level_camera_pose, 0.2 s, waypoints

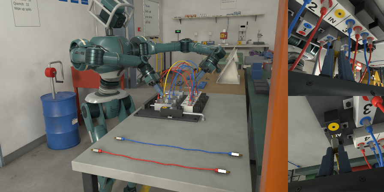R 89 338 1302, 52 82 -21, 36 1 93, 11. L 309 298 1468, -66 74 -11, 16 -1 -99, 10. Base. Camera 469, -1 26 97, 100 3 0
R522585576552582479536501593011 L577575617434574489516499401010 B500500500

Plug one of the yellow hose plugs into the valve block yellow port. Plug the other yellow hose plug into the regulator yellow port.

R522588576553582479536501593001 L577588618434574488516499401000
